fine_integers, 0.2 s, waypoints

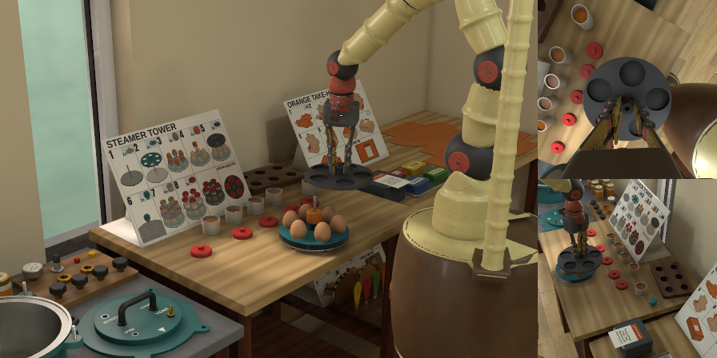R 373 -198 183, 0 -1 -100, -100 0 0, 22. Base. Camera 75 1824 928, 22 -91 -36, -97 -24 0
37313,-19830,18298,22120,-22171,60,2237,0,0,0

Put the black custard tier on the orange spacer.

41459,-12061,18631,22220,-22257,37,1237,0,-25,9
